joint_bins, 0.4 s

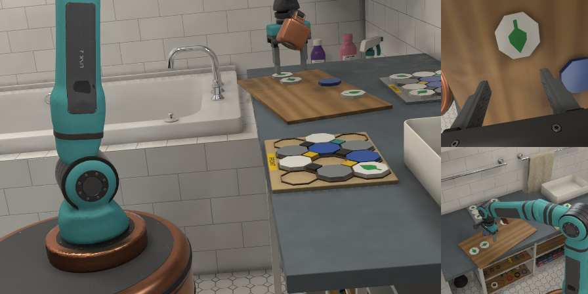R joints -6 3 111 0 66 98, 653 58 64, 0 -1 -100, 100 -3 0, 65. Camera 16 -1504 415, 24 92 -32, 95 -29 -9

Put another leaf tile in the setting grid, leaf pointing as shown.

118 134 125 128 125 144 150
